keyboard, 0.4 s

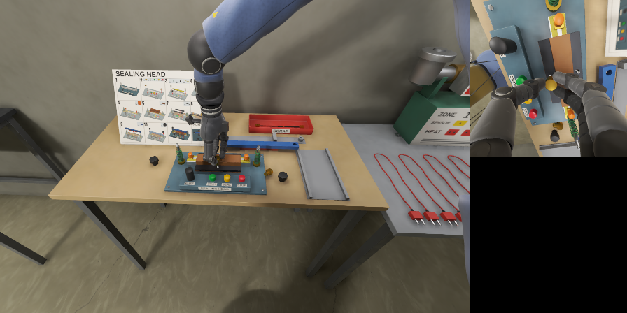R -69 491 512, 0 100 -1, 30 1 95, 12, tips 0 -17 177, 15 17 178, -15 20 178. Base. Head -4 43. Camera 572, 0 69 72, 100 0 0

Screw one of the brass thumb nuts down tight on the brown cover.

> d1 f1 x12
